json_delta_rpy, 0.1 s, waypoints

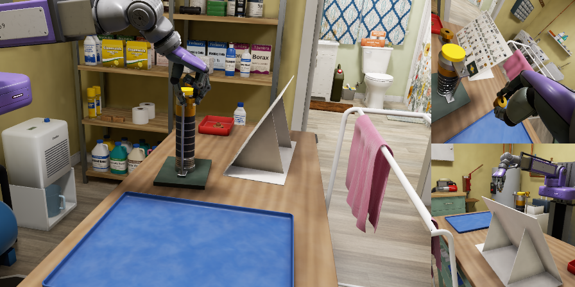R 676 61 282, 0 -1 -100, 84 54 0, 19, tips 14 30 122, 24 63 123, 6 64 123, -8 29 64, -17 31 56. Base. Camera 908 -838 503, -17 92 -34, 98 19 5

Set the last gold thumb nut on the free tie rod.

{"arm": {"position": {"x": -10.0, "y": 24.7, "z": 30.2}, "rotation": {"roll": 0.6, "pitch": 0.1, "yaw": 10.5}, "grip": 0.04, "thumb": {"thumb_x": 1.8, "thumb_y": 15.4, "thumb_z": -5.2}, "index": {"index_x": -2.2, "index_y": -8.7, "index_z": -1.8}, "middle": {"middle_x": -0.3, "middle_y": -6.0, "middle_z": -3.0}, "ring": {"ring_x": -0.3, "ring_y": -0.2, "ring_z": -0.9}, "little": {"little_x": 0.1, "little_y": 0.2, "little_z": 1.3}}, "base": {"forward": 0.0, "left": 0.1, "turn_left": 0.0}}
